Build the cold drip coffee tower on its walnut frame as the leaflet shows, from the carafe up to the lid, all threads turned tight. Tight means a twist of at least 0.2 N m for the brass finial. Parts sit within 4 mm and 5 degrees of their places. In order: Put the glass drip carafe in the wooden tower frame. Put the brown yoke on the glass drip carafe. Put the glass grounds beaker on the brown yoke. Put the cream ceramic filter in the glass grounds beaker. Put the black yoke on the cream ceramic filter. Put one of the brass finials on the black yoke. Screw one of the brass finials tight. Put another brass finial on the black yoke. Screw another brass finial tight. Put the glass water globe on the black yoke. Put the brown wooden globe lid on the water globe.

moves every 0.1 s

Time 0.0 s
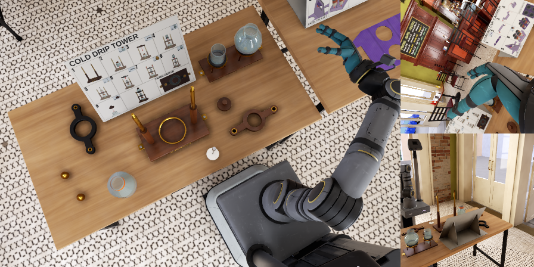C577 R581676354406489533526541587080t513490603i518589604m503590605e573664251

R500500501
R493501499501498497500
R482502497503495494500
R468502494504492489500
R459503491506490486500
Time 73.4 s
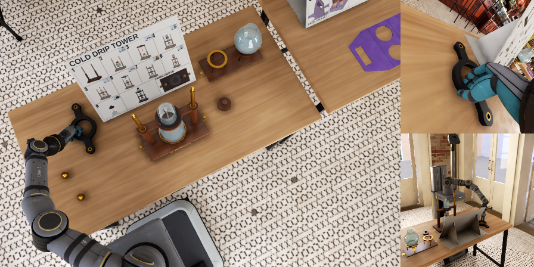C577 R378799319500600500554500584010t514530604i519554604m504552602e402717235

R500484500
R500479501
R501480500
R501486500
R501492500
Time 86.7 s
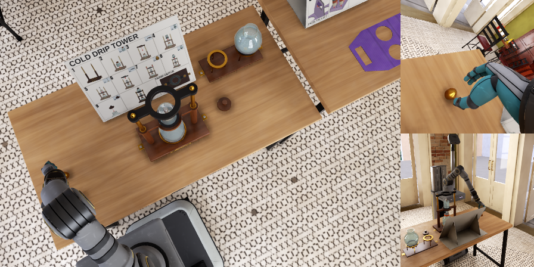C577 R372785280501600500428501569044t513511605i518567605m504568605e432671247

R500502501500500501500
hold
hold
R499510501
R499521501
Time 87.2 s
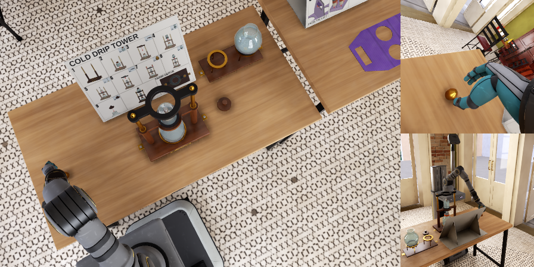C577 R372785280500600500428500569044t513511605i518567605m504568605e432673248

R499530501
R499530501
R500526501
R500519501
R501511501
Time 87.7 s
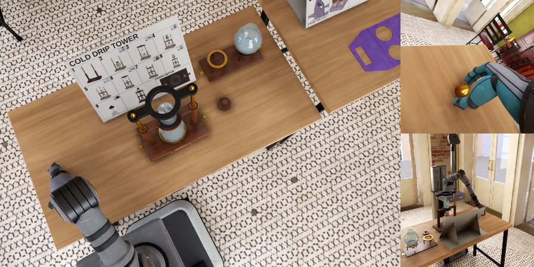C577 R371798280500600500428500569044t513511605i518567605m504568605e430682254

R500505500
hold
hold
hold
Rt501507500i500494500m500494500
Rt501510501i501495501m499495502
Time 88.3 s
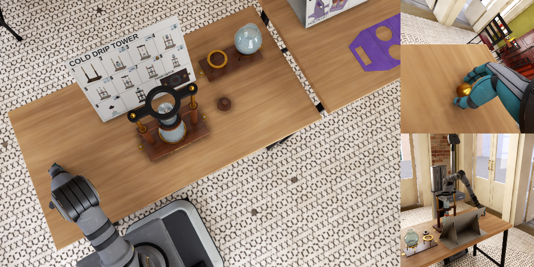C577 R371799280500600500428500569039t513514605i518565605m504565605e430684255

Rt501513500i502491499m499491498
Rt501513500i501491499m500490498
Rt502514498i500490498m500490497
Rt502515497i499492499m500492498
Rt501516496i499492499m500491497
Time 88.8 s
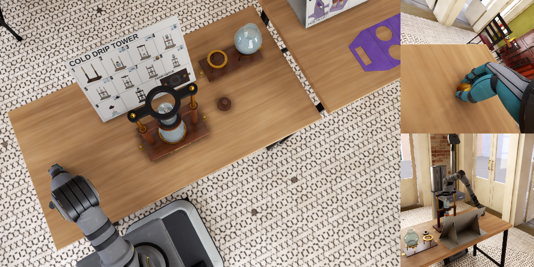C577 R371799280500600500428500569018t515526605i519556605m503557604e430684255

Rt500516496
Rt499517496
Rt497517495m501492497
hold
R501500501t497517495
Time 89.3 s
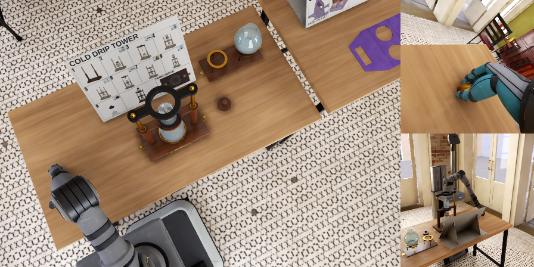C577 R371799280500600500428500569017t513526606i519555605m502557604e430684255

hold
hold
hold
R501492500
R500484500
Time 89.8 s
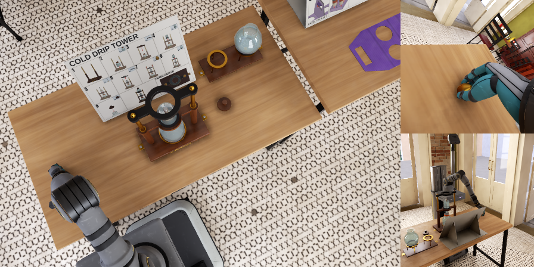C577 R371797280500600500428500569017t512526606i519555605m503557604e430683255

R500479500
R500479500
R501486501
hold
hold
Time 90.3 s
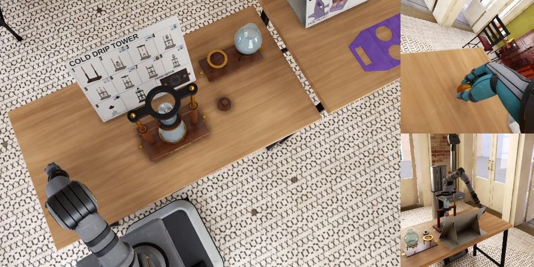C577 R371791280500600500428500569017t511526606i519555605m503557604e431677251

hold
R503486501
R506473503500501500500
R515456506500502500500
R524448509500503500500
R532444513500503500500
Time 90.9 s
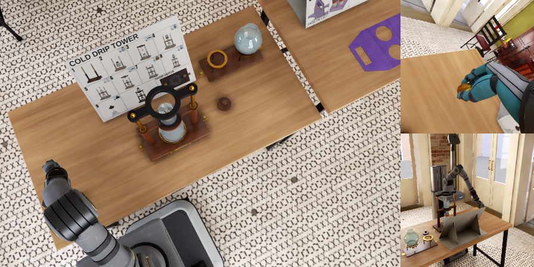C577 R375779282500600500429500570017t511526606i519555605m503557604e435668244

R537444515500503500500
R540445517500503500500
R542446517500503499500
R542446517
R542446517499502499500
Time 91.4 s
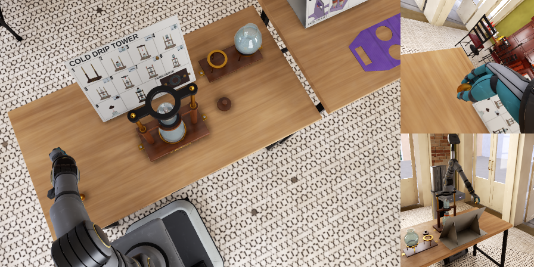C577 R392755288500600501432500573017t511526606i519555605m503557604e448653228

R543446517499503500500
R543447518
R542446517500503500500
R542446518
R542445517500502499500
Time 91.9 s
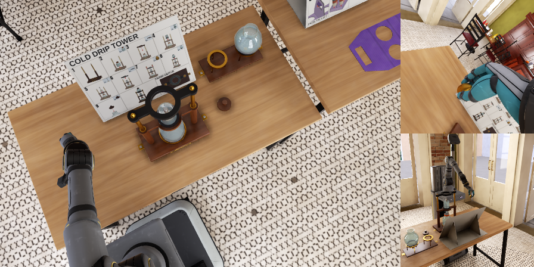C577 R410732295499600500435499576017t511526606i519555605m503557604e457649213

R542445518500502499500
R542446518499503499500
R542447518499503500500
R543448519
R545451520500502500500
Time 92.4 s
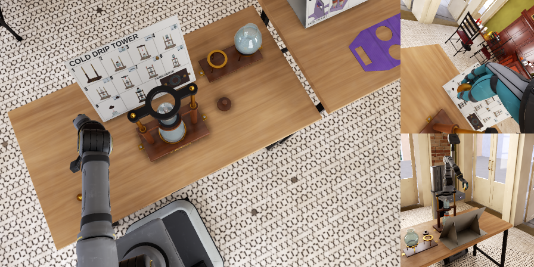C577 R426711301500600500437500578017t511526606i519555605m503557604e460648208

R549457522500502499500
R552466523500503499500
R553484524500503500500
R549503522
R534519516500502500500
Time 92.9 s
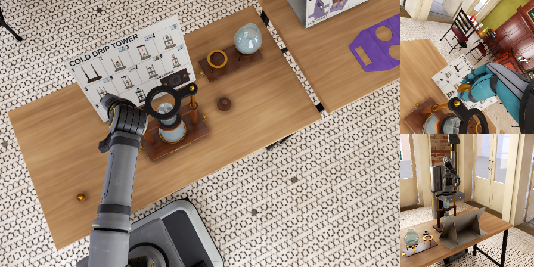C577 R448696310500600500440500580017t511526606i519555605m503557604e461649215

R518525508
R505519502
hold
hold
R500500501
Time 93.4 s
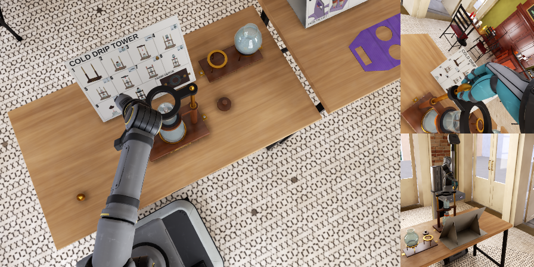C577 R454704313500600500441500581017t511526606i519555605m503557604e461649217

hold
hold
R499501501498500498500
R498504502496500496500
R498507502496500496500
R499510502497500498500
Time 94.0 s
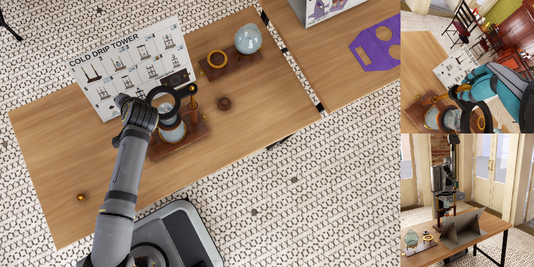C577 R454705313504600496441505580017t511526606i519555605m503557604e461649219

R500510501
R500509500
R501506501502500502500
R502503502505500504500
R502502502
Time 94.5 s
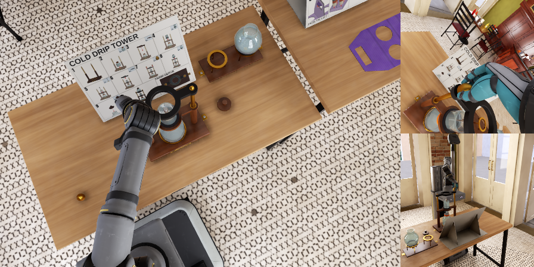C577 R454707313501600499441501580017t511526606i519554605m503557604e461649219

hold
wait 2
Rt502516495i499495499m501499500
R501502502500503500500t503525490i499489496m501496499
R501502502500520500500t504533485i498484494m501492498
R500502503500539500500i498483494
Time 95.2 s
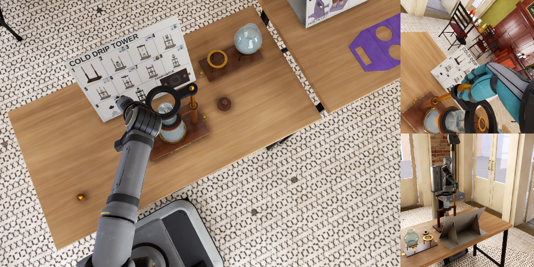C577 R454707313500600500442500582017t512527606i519555605m503558604e461649217

R500502503500552500500t503531486
R500502503500555500500m500490497
R501502504501555500500
R501501504501556500500
R502501504501558499500
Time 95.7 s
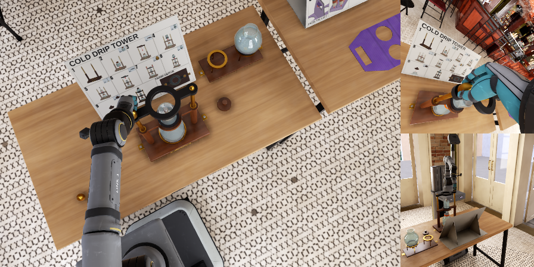C577 R453708314499600499521501598016t512528605i518555605m503558605e460648211

R503501503500560499500
R503501503500562499500
R504501502501563499500
R504500502501563499500
R504500501500563499500
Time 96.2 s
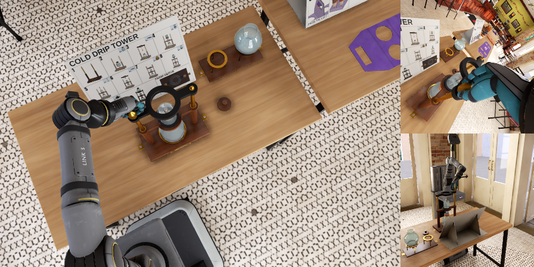C577 R453708315499600500590501544016t512527605i518555605m503558605e453652226

R504500501500563499500
R504500500499564500500
R503500499500554499500
R502500498499534499500
Rt502530487
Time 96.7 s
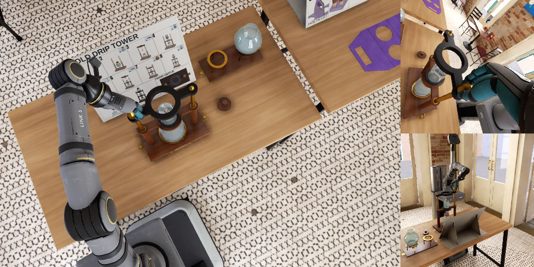C577 R454708315500600500593500463016t512527605i518555605m503558605e446664246

hold
R501500498500501500500
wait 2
Rt501517494i500490497m501494498
R501500498500497500500t500502500i500499500m500499500
R501500498500480500500t500499500i500501500m500501500
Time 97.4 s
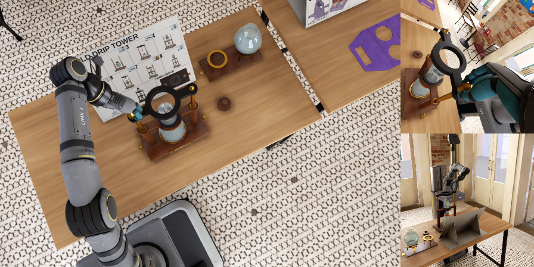C577 R454708315500600500592500461018t512526606i518555605m503558605e446665246

R500500498500460500500t500499500i499502500m500502500
R499500498499445500500t500499499i500503500m500503500
R499500498499439500500t499499499i500503500m500503500
R500499499500438500500t498491499i500508500m500508500
R500499499500437500500t499489498i500508500
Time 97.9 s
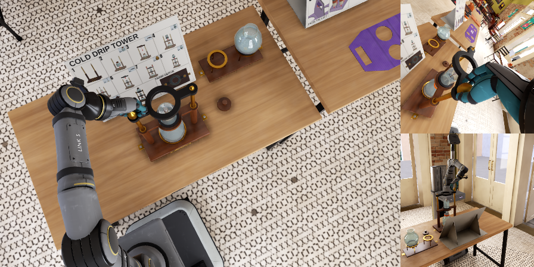C577 R454708315500600499595500532027t513522605i518560605m503562605e452653229

R500499499500438500500t500492499i500505500m500504500
R499500498500438500500t500497499i500500499m501500500
R500500498500439501500t500501500i500498500m501497500
R500499499501440501500
R501498500501442501500
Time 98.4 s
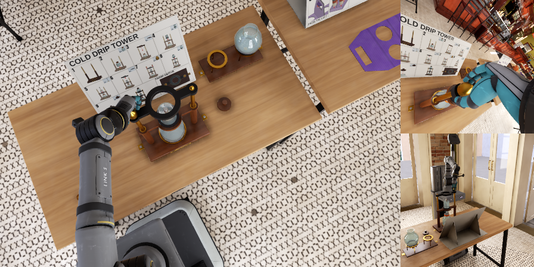C577 R454708314500600498531502595036t512515604i518564605m504564605e459648212

R502498501501444500500
R502499501501445500500
R502499501501443501500
R501499501501441501500
R501499502501439502500
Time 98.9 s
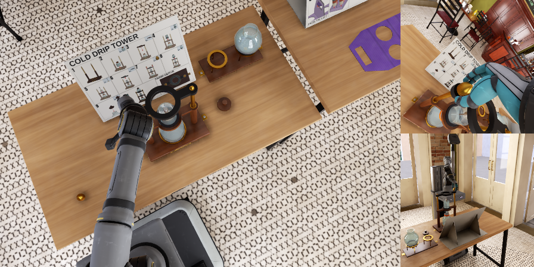C577 R454708313501600499450502586035t512515604i518563605m504564605e461649216

R501499502501438502500
R501500502500438501500
R501500501500437501500
R501500501499437501500
R501500501499449501500
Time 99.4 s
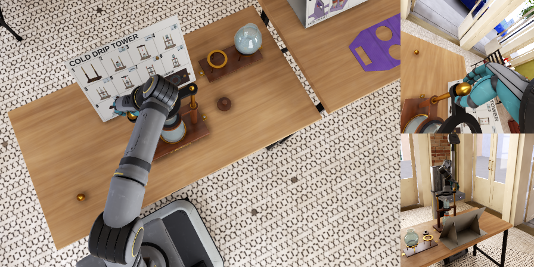C577 R455708314501600500402501521035t512515604i518563605m504564605e462657238

R501500500499469501500
hold
R500500499
hold
R500500501500500500500
hold
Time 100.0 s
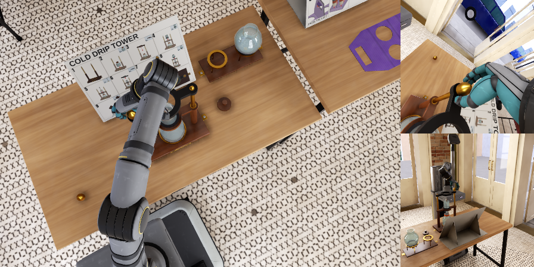C577 R455708314500600500401500484035t512515604i518563605m504564605e464662245

Rt500504500i500494500m500496500
R500500500
Rt500504500i500494500m500496500
Rt500504500i500494500m500496500
Rt500504500i500499499m500496500
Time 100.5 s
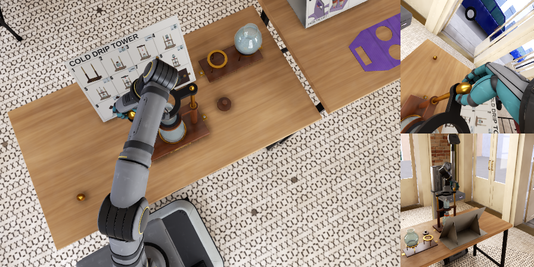C577 R455708314500600500401500484026t513519604i518558606m504559605e464662245

Rt500504500i500500499m500496500
R501500500500501500500t500504500m500496500
Rt500504500m500501500
R500500500500511500500t500501500m500499500
R499500500500530500500t501509498i499493499m500496499
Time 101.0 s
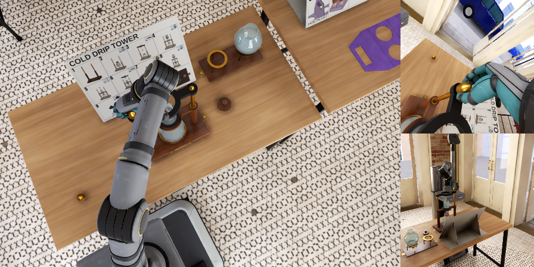C577 R455708314500600500401500487022t512523605i518559605m504558605e464661244

R499499500500548500500t502518494i499487497m500492497
R499499499500558500500i499489497
R499499499500561500500t503520493i500488497
R498499500500562500500t504522492i500487496m500494498
R498499500501562500500t505524490i500485495m500493497
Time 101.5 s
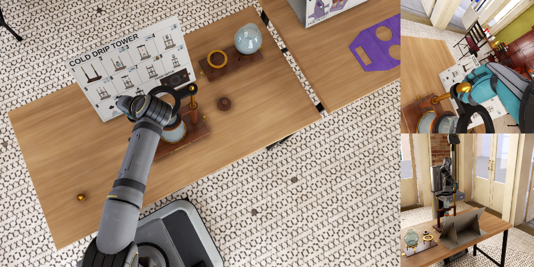C577 R455708314500600499422501563018t511525604i518556605m503555605e461651224

R498499500501561500500
R498499501501559500500
R497499501501556500500
R497499502501554500500
R497499502501555499500
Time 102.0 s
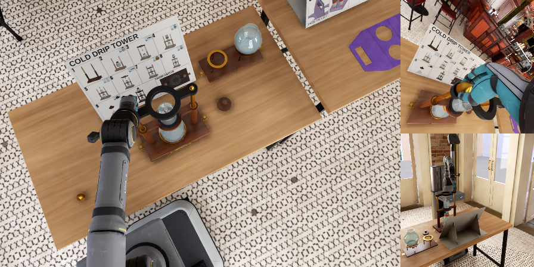C577 R454708314499600499507501600017t511526604i519556605m503555604e461648211

R497499503500557499500
R498498504501560499500
R498498504501561499500
R499498504501562499500
R499499504500562499500t507523491
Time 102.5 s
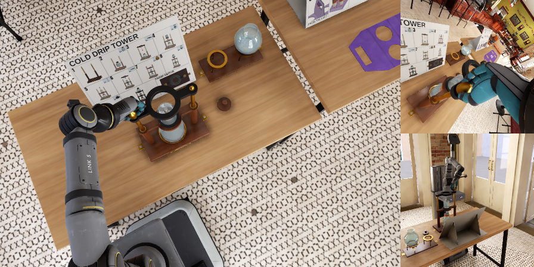C577 R454708314499600500582501557017t510525604i519556605m503555604e456650220

R500499504500563499500
R500499504500563499500
R501499504500562499500
R501499503500558499500t508524491i498485495m501493498
R501499503500541499500
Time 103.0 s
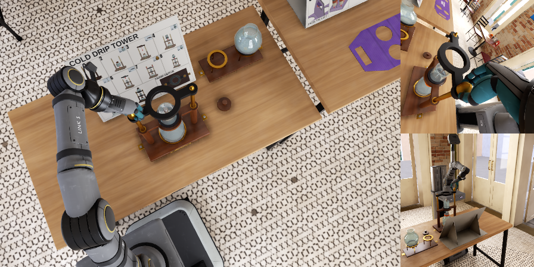C577 R454708314500600500596500471017t510525604i519556605m503555605e447661242

hold
R501499502500507500500
hold
Rt508523490i499484494
Rt506518494i499488496m500494498
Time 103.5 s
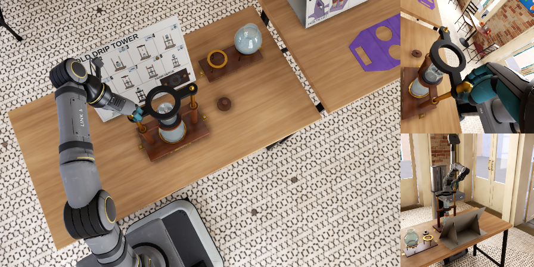C577 R454708314500600500592500460017t512526604i518557605m503555605e446665246

Rt502506498i499496499m500498499
R501499503500497500500t500499500i500501500m500501500
R501499502500480500500t500499500i500501500m500502500
R501499502500460500500t500498500i500502500m500502500
R500499500500444500500t500498500i500502500m500502500
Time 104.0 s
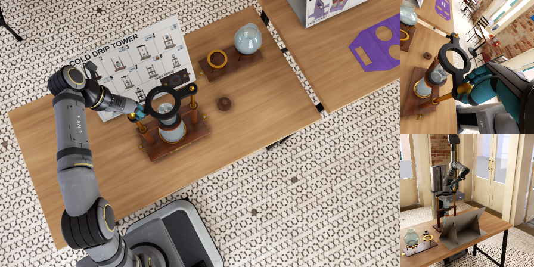C577 R454708315500600500598500479023t511523604i518558605m503558605e447661242

R499499499500439500500t500493500i500505500m501505500
R499499499500438500500t501491500i500505500m501506500
R499499499500438500500i500503500m500504500
R500499499500438500500t501497500m500501500
R499499499500439500500t501500500
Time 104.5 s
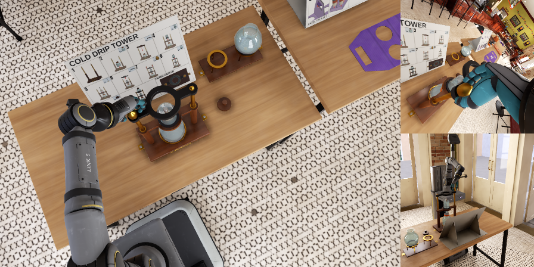C577 R454708315500600499569501572036t512514604i518563605m503563605e455650220

R500499499500440500500
R501499499501441500500
R502499499501443501500
R502499500501445501500
R502499501500445501500
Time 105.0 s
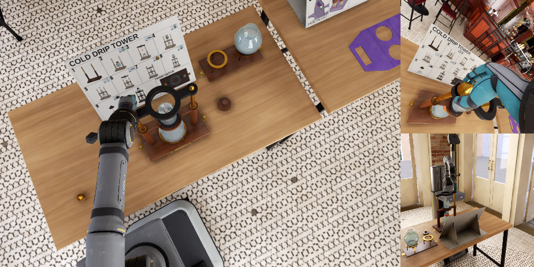C577 R454708313500600499498501600035t512515604i518563605m503563605e461648211

R501499502500443501500
R501499502500441501500
R501499502501439501500
R501499502500438501500
R500499502500438502500
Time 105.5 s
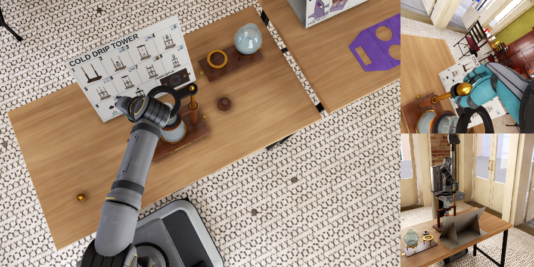C577 R455708314502600500417501555035t512515604i518563605m503563605e461651224

R500499502499438502500
R500500501499438502500
R501500500499449501500
R501501500499468501500
hold
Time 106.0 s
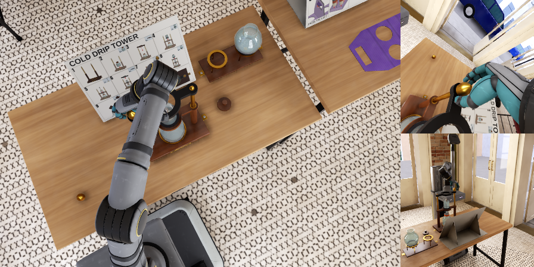C577 R455708314500600500401500485035t512515604i518563605m503563605e463661244

hold
hold
Rt500503500i500497500m500497500
Rt500505500i500495500m500495500
Rm500495500
Rt500504500i500495500m500495500
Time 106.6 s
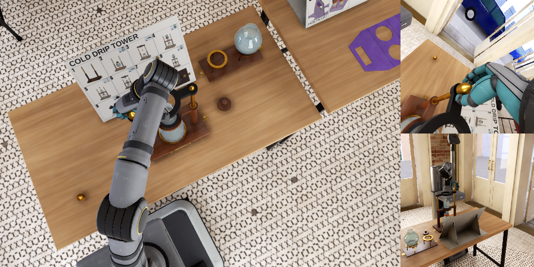C577 R455708314500600500401500484027t513519604i518559605m503558605e463662245

R500499500500501500500t500503500i500495500m500495500
Rt500503500i500495500m500495500
Rt500503500i500495500m500497500
R500500501500503500500t500499500i500499500m500499500
R500500501500520500500t501509498i500494498m500496498
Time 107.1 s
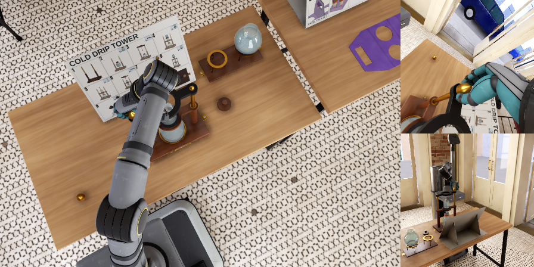C577 R455708314500600500401500486021t513521604i518555606m503555606e463662245

R500500500500540499500t502519494i499488496m500493497
R500500499500555500500t502523492i499485494m500492496
R500499499500560500500t501517495i499489497m500494498
R499499500500561500500t502519494i499487496m501493497
R499499500500561500500t503521493i499486495m501491497
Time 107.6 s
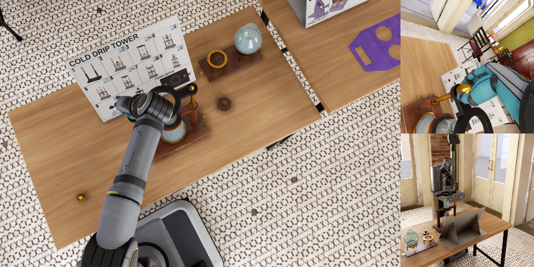C577 R454708314500600499422501563018t512523604i518554605m503555605e461652226

R499499500500561500500t504524491i499484494m501490496
R500499500501560500500
R499499500501557499500
R499499501501555499500
R499499501500555500500
